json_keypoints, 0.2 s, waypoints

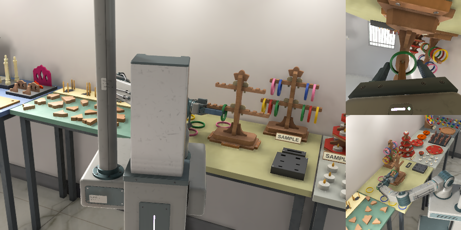R 534 -204 122, -32 -95 0, 91 -31 -26, 76. Base. Camera -1018 -86 692, 93 6 -36, 8 -100 4
{"arm": {"points": [573.1, -90.0, 122.1, 490.6, -188.6, 134.5, 578.0, -218.5, 109.9]}, "base": [0.0, 0.0, 0.000]}

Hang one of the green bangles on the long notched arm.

{"arm": {"points": [573.1, -89.8, 116.1, 492.4, -189.0, 128.0, 576.3, -217.7, 104.3]}}
